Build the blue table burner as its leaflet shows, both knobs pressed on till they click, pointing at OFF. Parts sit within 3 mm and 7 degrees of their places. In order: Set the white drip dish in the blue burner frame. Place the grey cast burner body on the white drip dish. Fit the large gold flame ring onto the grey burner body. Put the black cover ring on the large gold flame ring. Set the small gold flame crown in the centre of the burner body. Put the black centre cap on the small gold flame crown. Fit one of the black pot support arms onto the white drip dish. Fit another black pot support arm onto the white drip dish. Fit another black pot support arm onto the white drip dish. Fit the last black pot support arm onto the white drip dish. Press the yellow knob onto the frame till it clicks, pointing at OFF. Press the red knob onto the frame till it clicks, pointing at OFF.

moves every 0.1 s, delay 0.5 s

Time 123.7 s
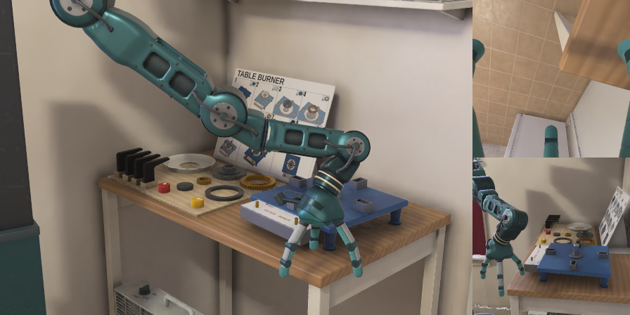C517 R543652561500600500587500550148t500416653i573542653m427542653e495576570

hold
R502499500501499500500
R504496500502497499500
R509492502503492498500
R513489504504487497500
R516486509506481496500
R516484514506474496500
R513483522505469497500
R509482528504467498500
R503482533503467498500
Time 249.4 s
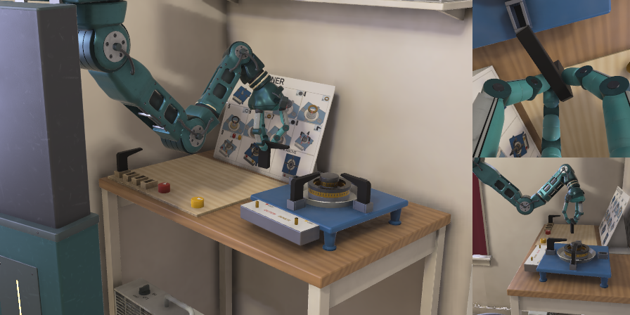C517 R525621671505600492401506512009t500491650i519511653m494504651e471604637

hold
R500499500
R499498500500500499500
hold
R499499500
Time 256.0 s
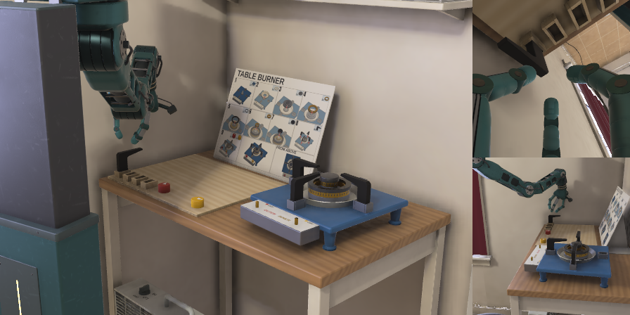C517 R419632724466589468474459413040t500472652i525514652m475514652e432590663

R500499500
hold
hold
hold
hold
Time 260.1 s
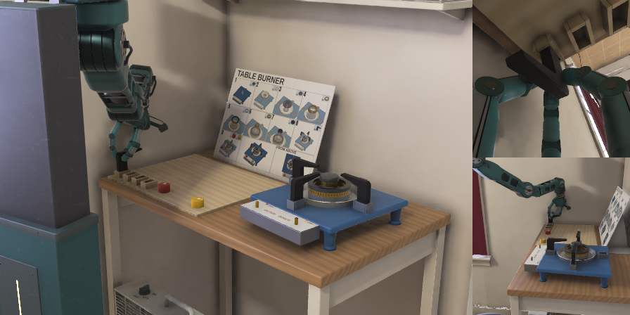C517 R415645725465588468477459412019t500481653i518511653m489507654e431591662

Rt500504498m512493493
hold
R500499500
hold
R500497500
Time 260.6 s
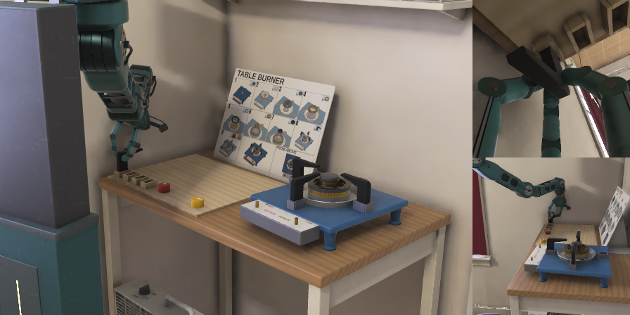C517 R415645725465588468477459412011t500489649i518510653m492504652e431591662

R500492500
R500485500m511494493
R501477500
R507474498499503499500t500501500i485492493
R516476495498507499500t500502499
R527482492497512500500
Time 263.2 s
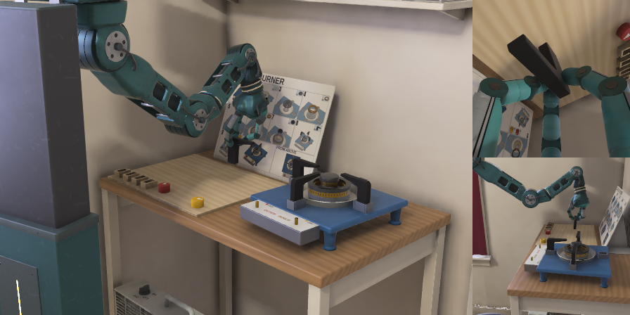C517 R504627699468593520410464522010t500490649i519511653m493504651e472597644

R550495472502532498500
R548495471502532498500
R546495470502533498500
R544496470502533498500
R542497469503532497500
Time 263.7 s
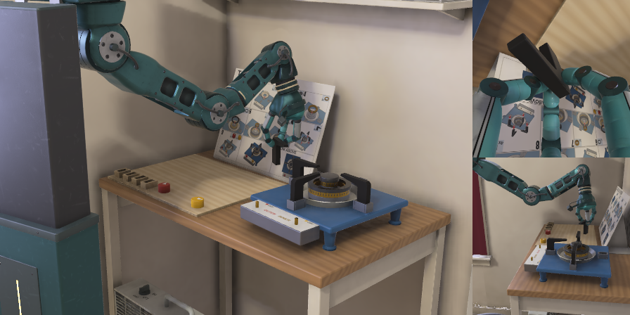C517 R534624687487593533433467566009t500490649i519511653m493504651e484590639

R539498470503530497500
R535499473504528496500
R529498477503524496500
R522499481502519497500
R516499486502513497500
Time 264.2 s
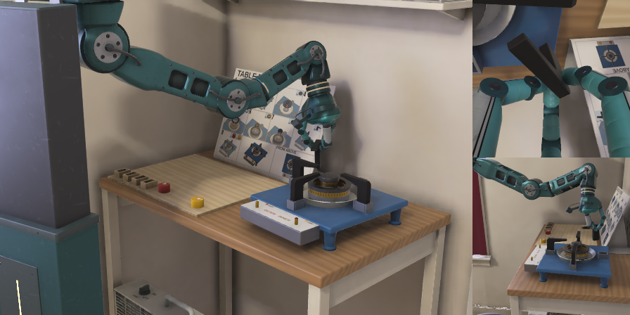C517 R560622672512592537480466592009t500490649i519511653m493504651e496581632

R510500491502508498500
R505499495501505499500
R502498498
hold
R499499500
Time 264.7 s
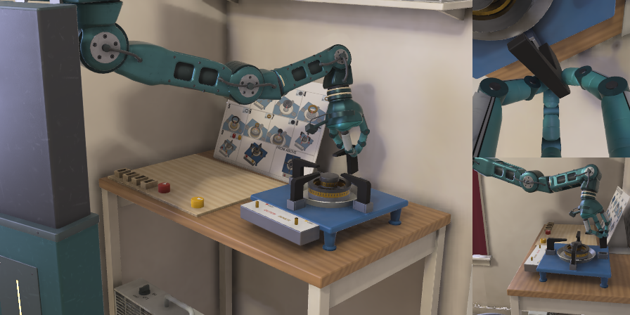C517 R578622658535589531523460589009t500490649i519511653m493504651e504570626

hold
hold
hold
hold
R498499498
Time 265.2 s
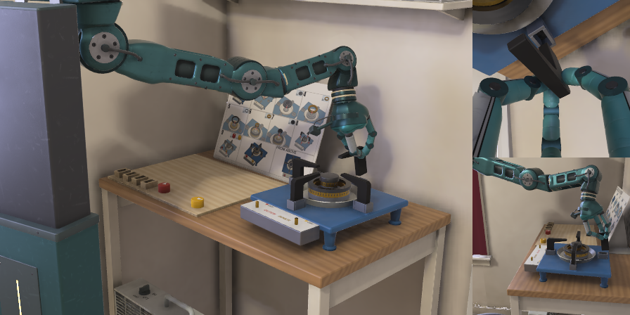C517 R581622656538588530528459587009t500490649i519511653m493504651e504569625

R497500497501499500500
R497501496
R497501496502499501500
R497502497
R498503498
R498504499501500500500
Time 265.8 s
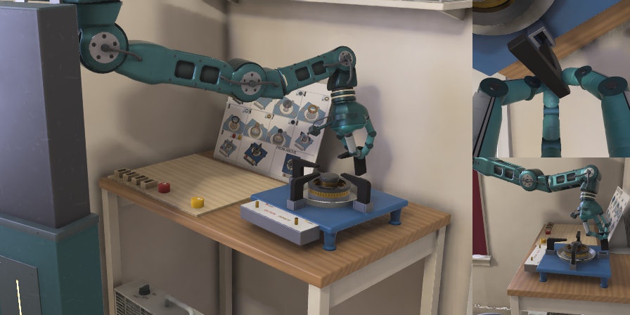C517 R580622655537588530527458587009t500490649i519511653m493504651e504572625

R500504500
R500505500
R500504500
R500504500
R501504501
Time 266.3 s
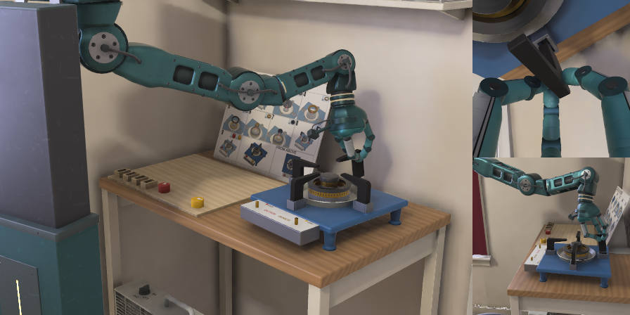C517 R579624654536587533527457586009t500490649i519511653m493504651e503576623

R502503501
R503502501
R503503501
R503503501
R502503501
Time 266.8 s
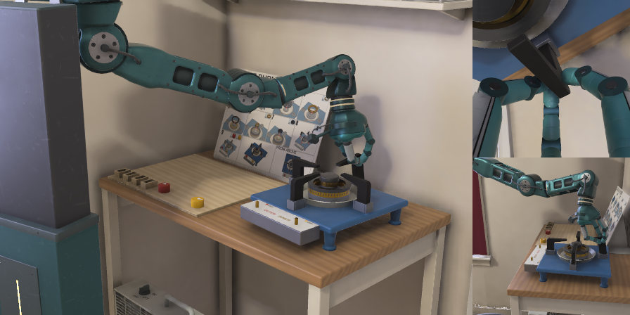C517 R579627655536587533527456586009t500490649i519511653m493504651e503575623

R502503501
R501504501
R500503500
R500502500
hold
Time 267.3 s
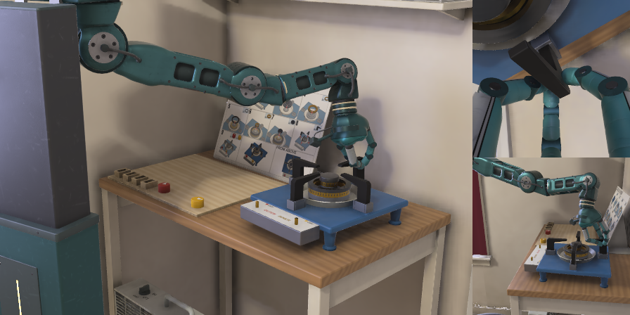C517 R581629655536587533527456586009t500490649i519511653m493504651e504572623

hold
hold
Rt500499501i487493494m507496495
Rt500490503i496498497m496502499
Rt500481504i506503499m483510501
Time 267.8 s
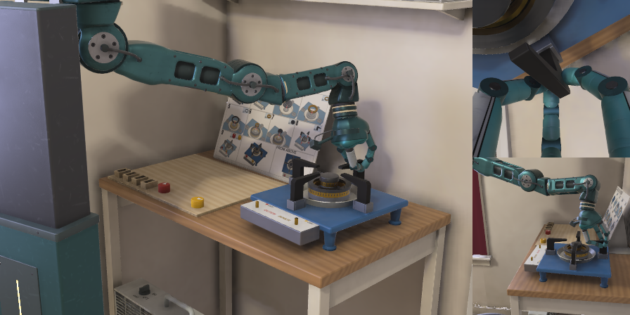C517 R581631655536587533527456586009t500490649i519511653m493504651e505571624

Rt500479503i509505499m479512501
R500500500i511506500m480511501
Rt500494500i506504500m490506500
Rm497502500
hold
R500498500
R499493500
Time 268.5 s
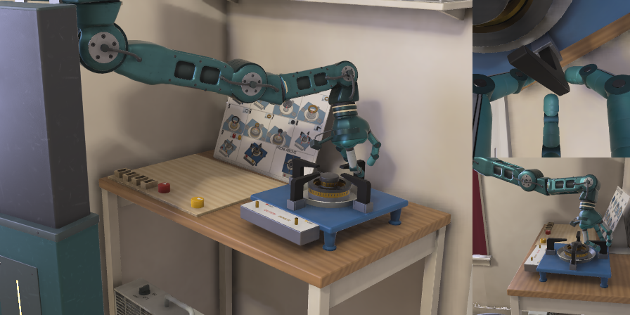C517 R581631655537587533527456586044t500469653i526515652m475515652e505570624

R499485500
R499478500
R498474500499496499500
R493474501496489497500
R485480503492482496500
R477487504489477494500
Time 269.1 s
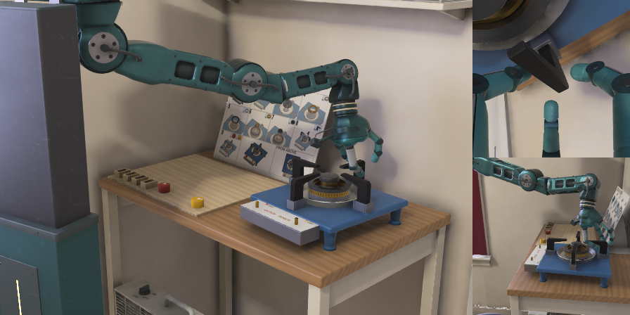C517 R581628655537587533527456586049t500467652i529517652m472516652e505571624

R470494504488473492500
R464498503488471491500
R458500503487470492500
R452501502487470493500
R447504502487471494500
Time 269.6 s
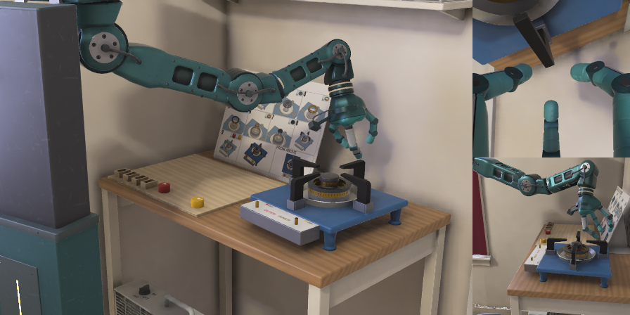C517 R577617656535588533508462592049t500467652i529517652m472516652e502576625

R442508501487472496500
R441513502487474498500
R441518502487475500500
R443522503488477501500
R444525503490478503500
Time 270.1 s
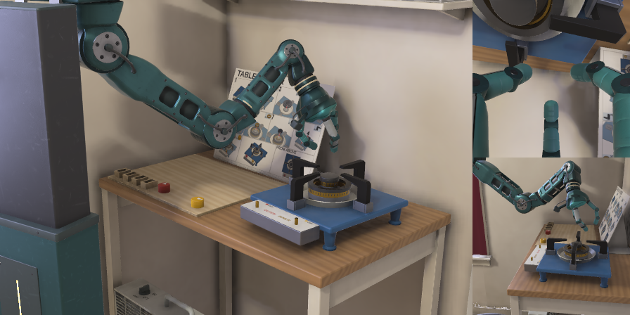C517 R553616657530591530451488586049t500467652i529517652m472516652e483602626

R445526504490478504500
R445526504490478505500
R445526504491479505500
R445526503491479505500
R447525503492480504500
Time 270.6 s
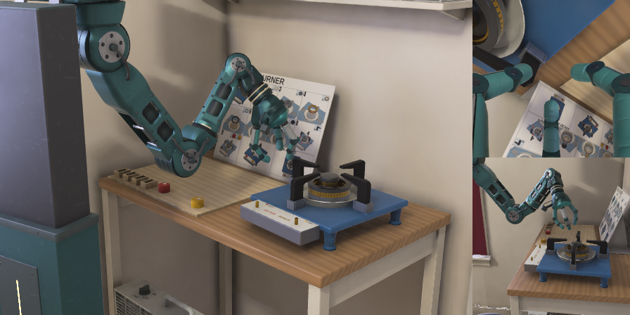C517 R522626658520596521419505558049t500467652i529517652m472516652e463617623

R451522502492481504500
R457518501493484504500
R466515501495487504500
R475511501496491504500
R484507500497494503500
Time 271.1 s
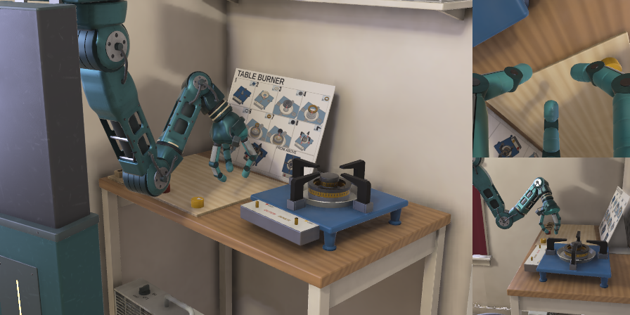C517 R493639660507599509403505523049t500467652i529517652m472516652e446626615

R491503500499497502500
hold
hold
hold
R500505501
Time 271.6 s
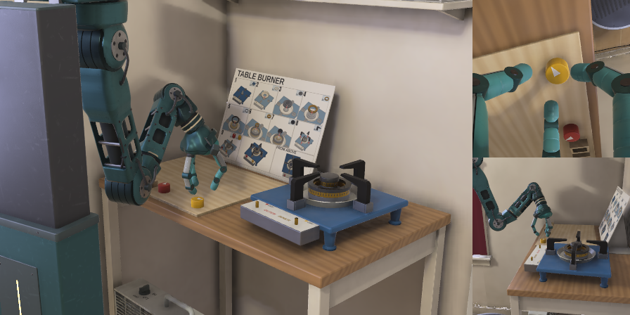C517 R476646660501600500400501501049t500467652i529517652m472516652e439628610

R500511502
R500517501
R500520501
R500517500
R500511500
R501505500500499499500
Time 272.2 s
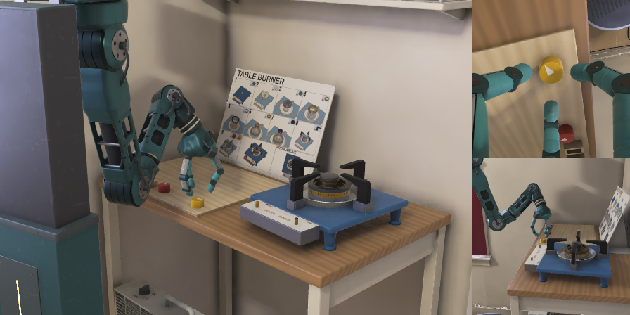C517 R475649660500600501400500500049t500467652i529517652m472516652e438628609

hold
R500500500500500500500
hold
Rt500503500i498499500m502499500
Rt500508500i494496500m507496500
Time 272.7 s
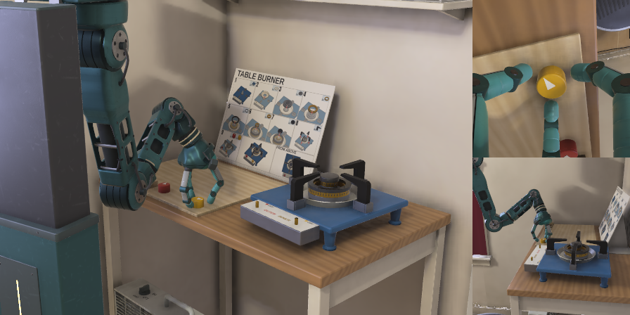C517 R475656660500600500400500500049t500467652i529517652m472516652e437629606

Rt500512500i490494500m510494500
Rt500512500i490494500m510494500
Ri490494500m510494500
Rt500501499i499499499m501499499
Rt500509495i489494494m511494494
Rt500517491i480488487m520488487
Rt500522488i473485483m526485483
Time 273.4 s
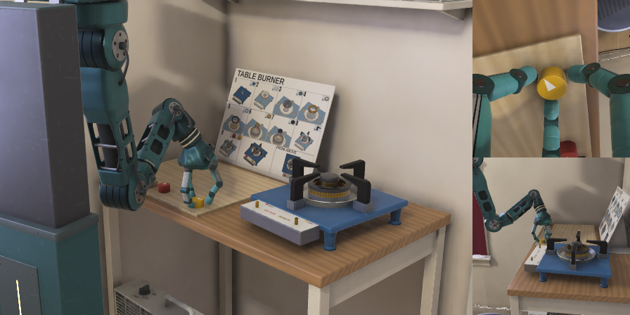C517 R476656660500600500400500500036t500475653i524514652m477513652e437629606

Rt500521489
R500499500i475485485m525486485
R500495500
R500489500500501500500
R502483498503504500500
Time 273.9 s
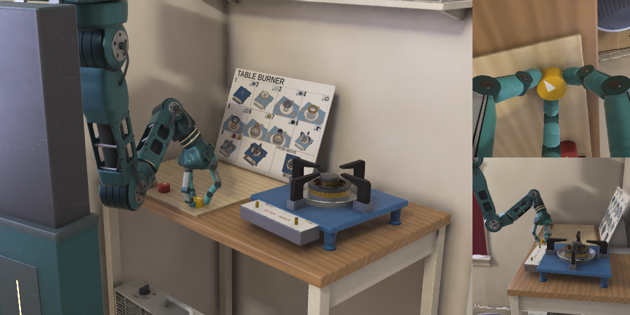C517 R476656660500600500400500500027t500479652i520511652m481511652e437629606

R505479496507509501500
R509482493513516502500
R512487492517522502500
R513492491519525503500
R514493491520526503500
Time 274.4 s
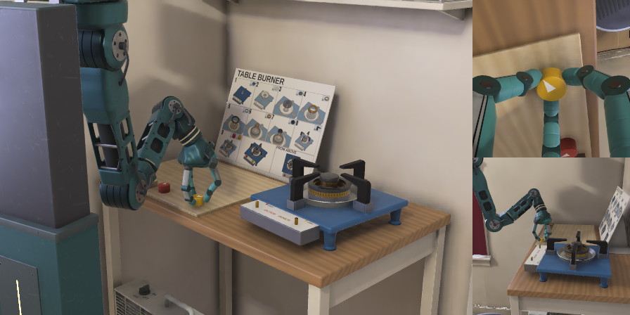C517 R476653660500600501400500501026t500480652i519511652m481511652e437629607

R514494490520527503500
R514494491519527503500
R514494491519527504500
R514494491519527505500
R514494490519526506500
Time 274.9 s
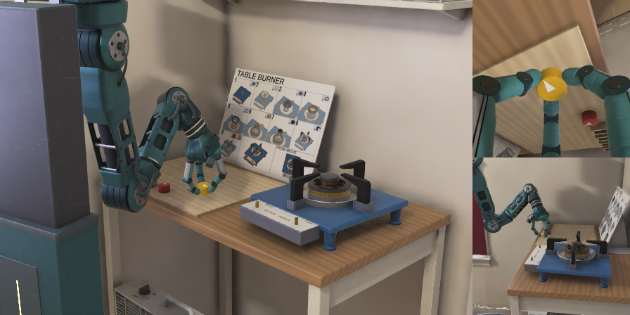C517 R481645657501596528406491534026t500480652i519511652m481511652e438630602

R514494490519526506500
R514493491519526506500
R514493491519527507500
R513493490519526508500
R513493489520526509500
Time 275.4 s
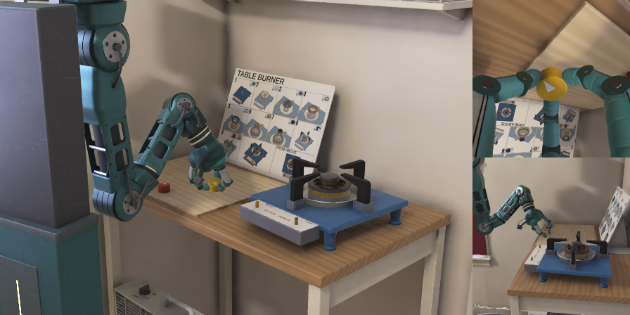C517 R489642653516581556434467567026t500480652i519511652m481511652e434631594

R513494489520526509500
R514494489519526509500
R513494488518526510500
R513494487519525511500
R513494487519525511500
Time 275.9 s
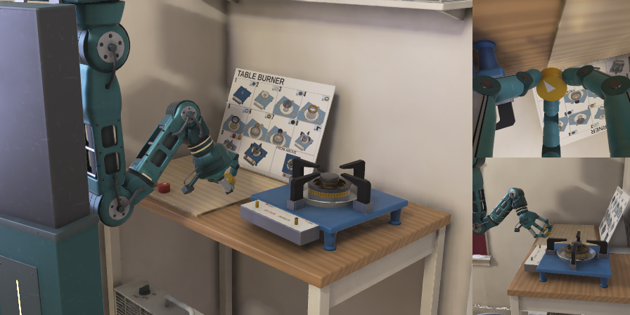C517 R497638649537562569474436572026t500480652i519511652m481511652e430631589

R514494486518525511500
R513495485518525512500
R513496485518525512500
R513497484518526513500
R513497483518526513500
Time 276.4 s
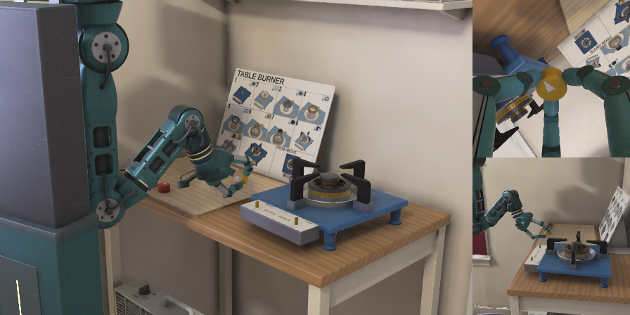C517 R504634642559547566517413547026t500480652i519511652m481511652e427631587

R512497482518525513500
R512497482517525513500
R512498481517525514500
R511499481516525514500
R511499480516526514500
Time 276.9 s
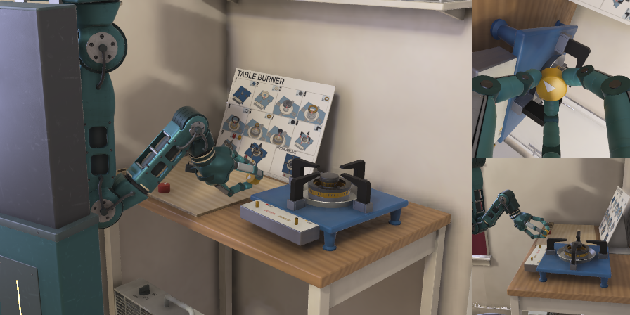C517 R511632635575543551546412507026t500480652i519511652m481511652e427631588

R511499480516526514500
R512500479516525515500
R512500479516525515500
R513500479515525516500
R513500480515525517500
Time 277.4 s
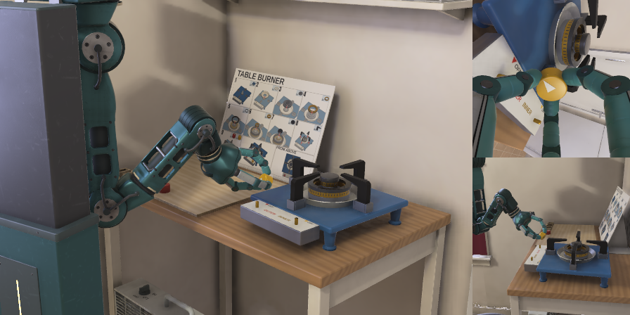C517 R517631624582550528558431457026t500480652i519511652m481511652e430631589

R514500481514525517500
R513501481514525517500
R513501482513525518500
R513502482512525519500
R513503485511525520500
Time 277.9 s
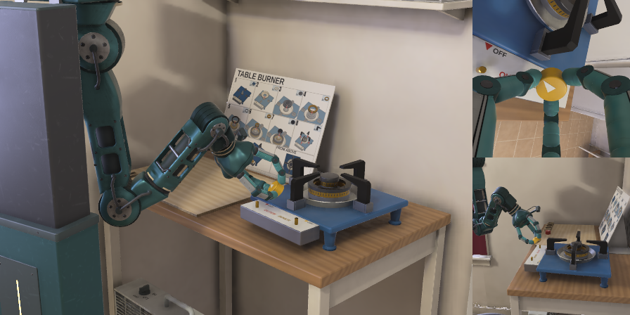C517 R524631612572569507540467415026t500480652i519511652m481511652e443630590

R512504487510525520500
R511505491509523521500
R510507494507521522500
R508507498505518520500i476484485m524485485
R505507501503514517500i476484485m524485485
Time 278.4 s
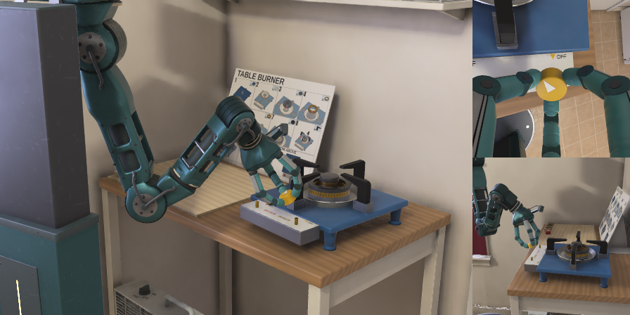C517 R530633602547588499503497400026t500480652i519511652m481511652e458627587

R503505502501509512500i476484485m524485485
R501503502500505508500i476484485m524485485
R500501502i476484485m524485485
R500500501i476484485m524485485
Ri476484485m524485485
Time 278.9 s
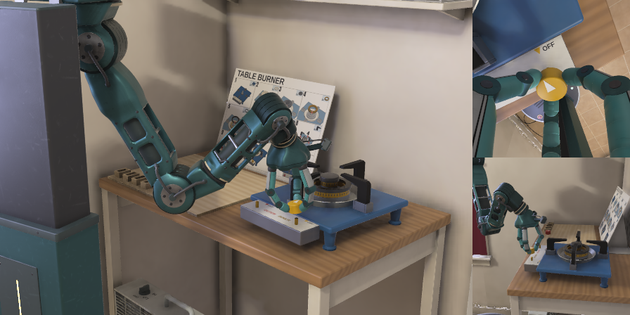C517 R534636599513599500467504406026t500480652i519511652m481511652e470621586

Ri476484485m524485485
Ri476484485m524485485
Ri476484485m524485485
R500501500i476484485m524485485
R500503500i476484485m524485485
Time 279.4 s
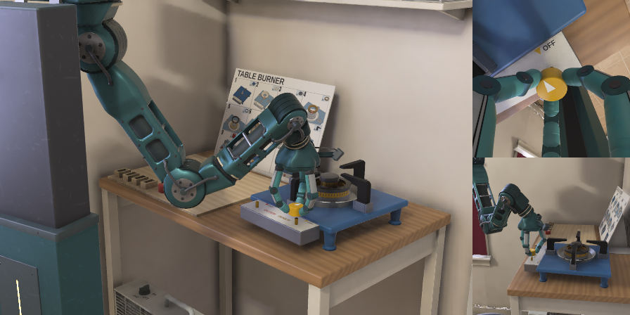C517 R535637599500600500459500409026t500480652i519511652m481511652e474619587

R500505500i476484485m524485485
R500506500i476484485m524485485
R500506500i476484485m524485485
R500505500i476484485m524485485
R500505500i476484485m524485485
R500506501i476484485m524485485
R500506501i476484485m524485485
R500506500i476484485m524485485
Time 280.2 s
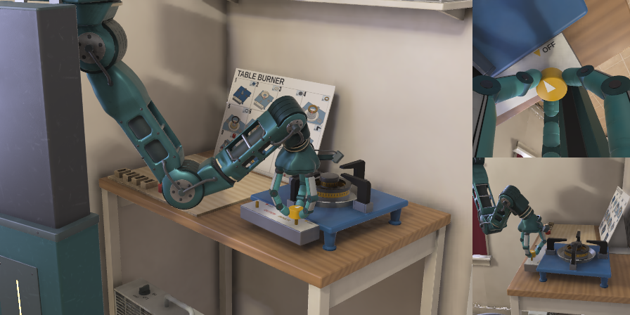C517 R535640599500600500459500409026t500480652i519511652m481511652e473620587

R500506500t500520490i476484485m524485485
R500506500i476484485m524485485
R500506500i476484485m524485485
R500508500i476484485m524485485
R500510500500500501500i476484485m524485485
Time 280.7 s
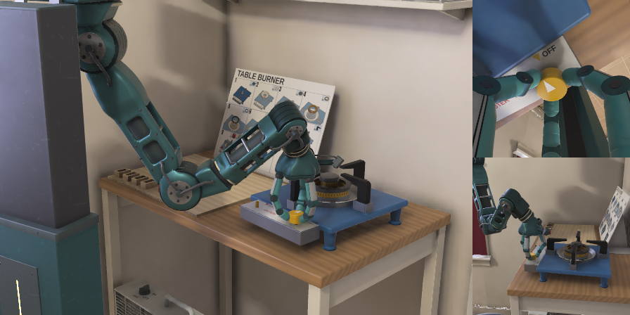C517 R535642600500600500459500409026t500480652i519511652m481511651e472620587

R500512500i476484485m524485486
R500512500
hold
hold
R500508501
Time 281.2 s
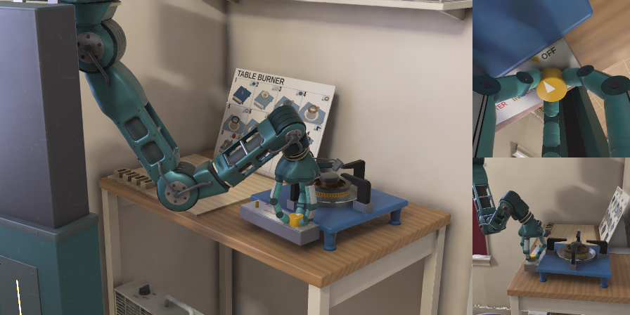C517 R535644599501600500459501409026t500480652i519511651m482511651e471621587

R499504501
R500500501
R500498501
R499497501
hold
hold
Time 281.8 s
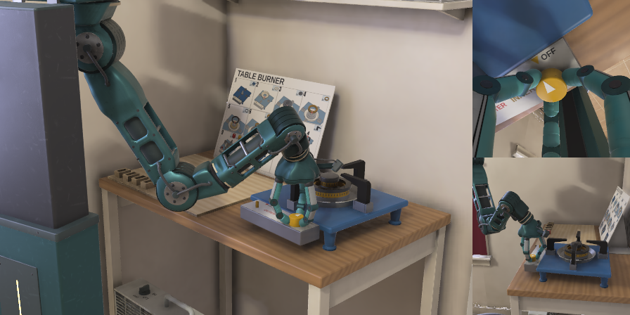C517 R535644599501600500458501409026t500480652i519511651m482511651e471621587

R499499500
hold
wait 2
R499500500
hold
hold
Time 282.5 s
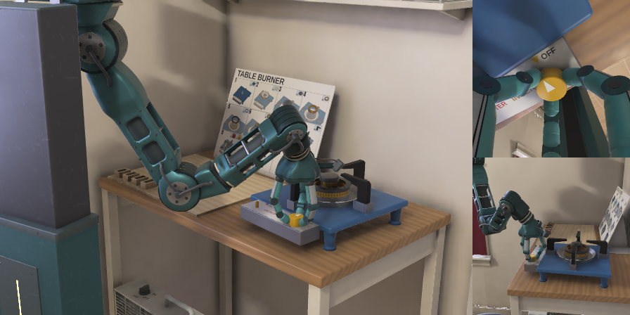C517 R535644599500600500459500409026t500479652i519511651m482511652e471621587

hold
Rt500520490i476486486m524486485
Rt500510496i488493494m512493494
Rt500499500i500500501m500500501
Ri501500500m499500500
R500500500t500499500i501501500m499501500
Rt500499499i501501499m498501499
Rt500497500i502501500m497502500
Rt500490500i508504500m492505500
Rt500491500
Rt500494500i504502500
hold
R500496500
R500491501
